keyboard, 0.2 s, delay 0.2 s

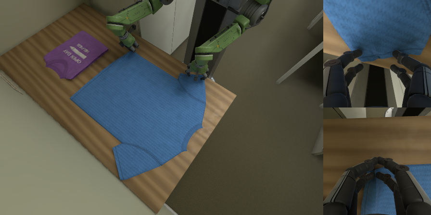R -170 805 786, 22 94 27, 78 -1 -62, 0, tips 18 -3 147, 18 6 148, -18 4 145, -18 -12 145. L 222 821 599, 8 97 25, -95 0 31, 63, tips 18 39 146, 18 -39 147, -18 -40 147, -18 39 147. Base. Camera 1576, 1 91 41, 100 -1 0

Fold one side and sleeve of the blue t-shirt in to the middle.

L> f2 x1
